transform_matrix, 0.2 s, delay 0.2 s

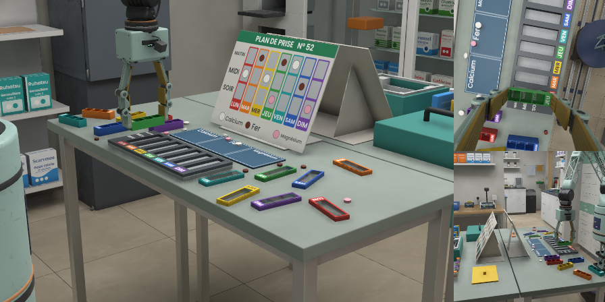R 671 444 86, 0 2 -100, -100 -3 0, 105. Base. Camera -242 -1112 546, 58 76 -30, 79 -61 -1
matrix: 0.031 -1.000 0.003 0.671 -0.999 -0.031 0.016 0.444 -0.016 -0.003 -1.000 0.086; gripper: 0.105
base: 0.000 0.000 0.000

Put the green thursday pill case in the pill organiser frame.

matrix: 0.006 -1.000 -0.003 0.669 -1.000 -0.006 0.000 0.344 0.000 0.003 -1.000 0.084; gripper: 0.096
